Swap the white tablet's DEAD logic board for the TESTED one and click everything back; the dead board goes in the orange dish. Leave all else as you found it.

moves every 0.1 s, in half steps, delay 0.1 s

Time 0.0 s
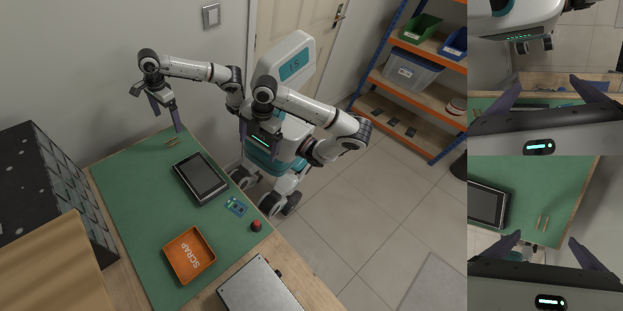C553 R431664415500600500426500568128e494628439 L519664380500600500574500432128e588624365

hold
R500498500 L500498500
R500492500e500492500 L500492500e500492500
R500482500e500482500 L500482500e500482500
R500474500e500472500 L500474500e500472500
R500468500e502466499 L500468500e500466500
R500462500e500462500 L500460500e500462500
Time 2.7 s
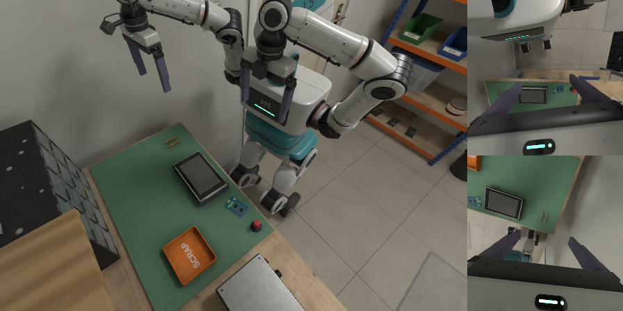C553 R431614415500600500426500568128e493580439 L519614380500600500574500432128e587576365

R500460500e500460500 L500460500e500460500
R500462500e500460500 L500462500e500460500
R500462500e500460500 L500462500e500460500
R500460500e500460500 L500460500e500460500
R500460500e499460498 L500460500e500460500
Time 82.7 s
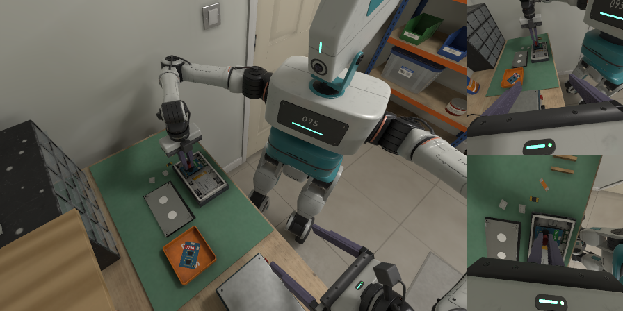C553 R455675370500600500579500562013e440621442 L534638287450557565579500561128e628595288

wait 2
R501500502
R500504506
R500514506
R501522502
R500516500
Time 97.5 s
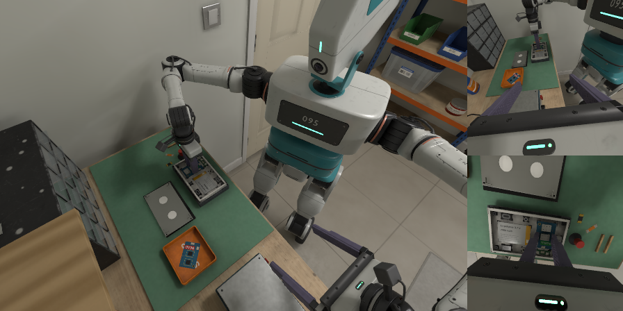C553 R458681372499600501438499579033e441622444 L534638287450558565579500561128e628595288

R439468520
R418480527
R411496530
R417514530500500500500
R432526523
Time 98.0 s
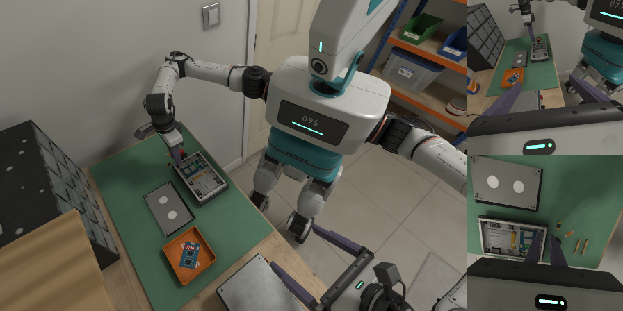C553 R441674377500600500438500579021e443621451 L534638287450558565579500561128e628595288

R460540513
R487546504
R498540501
R502528499
hold
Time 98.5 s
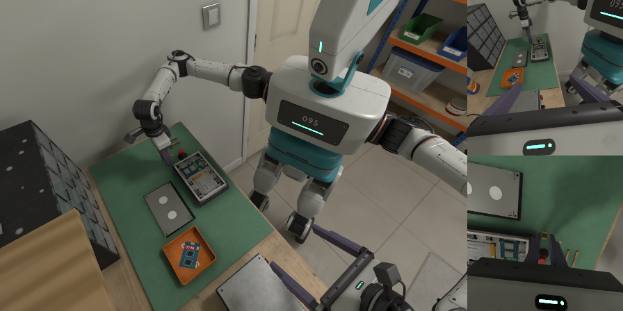C553 R431684380500600500438500579021e444622454 L534638287450558565579500561128e628595288

R500502500
R500500500
hold
hold
R502512499
R502522499500500500479
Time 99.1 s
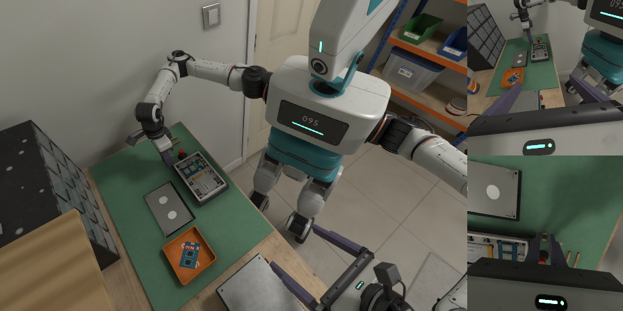C553 R431686380500600500438500579021e444622454 L534638287450558565579500561128e628595288

R500516500
hold
R500502500
hold
hold
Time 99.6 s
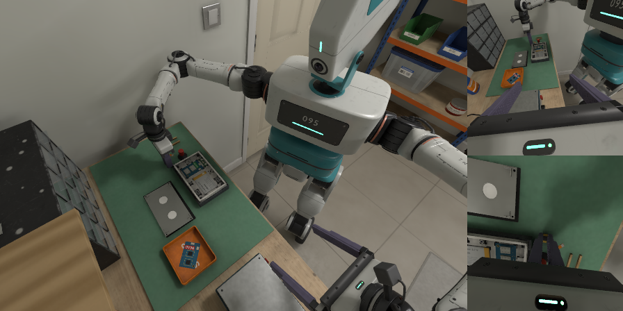C553 R431689380500600500438500579012e444622454 L534638287450558565579500561128e628595288

R500498500
R500480500
R504458499
R520438497
R541430497
R570448494
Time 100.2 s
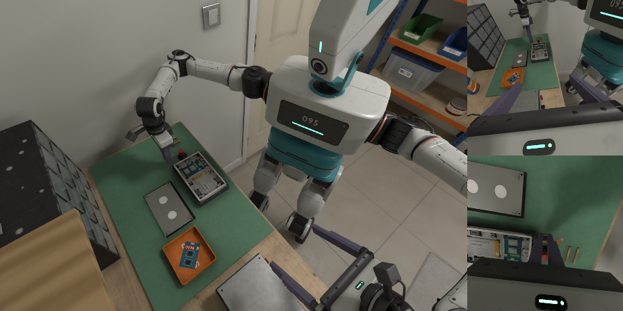C553 R434678380499600500438500579012e444622454 L534638287450558565579500561128e628595288

R594474492
R601494492
R596504491e494494483 Le500500500
R580516492
R559522495
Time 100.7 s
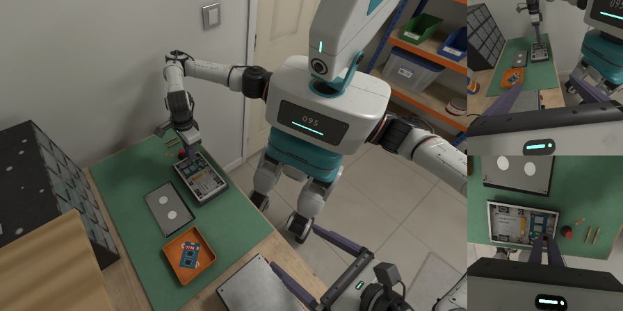C553 R457673378499600500438499579012e443620450 L534638287450558565579500561128e628595288

R535526499
R515524499
R504514499
R500506500
hold
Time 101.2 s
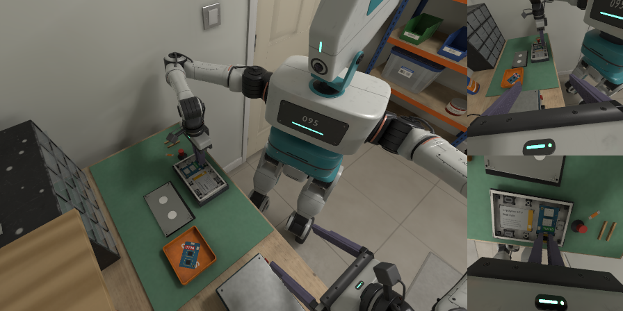C553 R465679377500600500438500579012e442621448 L534638287450558565579500561128e628595288

hold
hold
R500510500
R500520500
R500520500
R499516498
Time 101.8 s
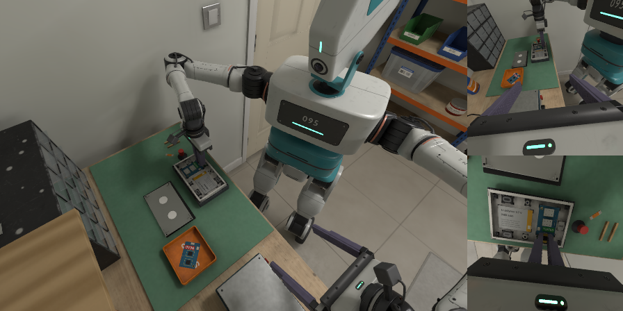C553 R465681378500600500438499579012e442621448 L534638287450558565579500561128e628595288

R500510500
hold
hold
hold
R500504500
R500500500500500500510
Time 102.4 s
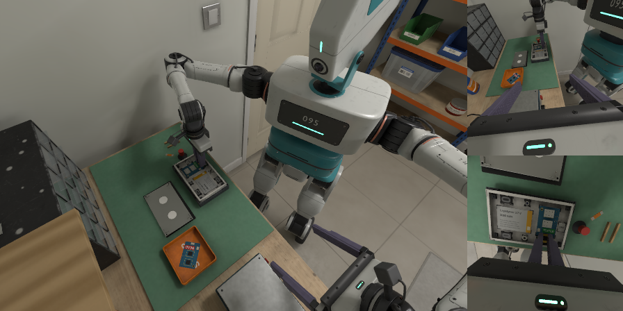C553 R465682377500600500438500579012e442622449 L534638287450557565579500561128e628595288

R500500500500500500509
hold
hold
hold
hold
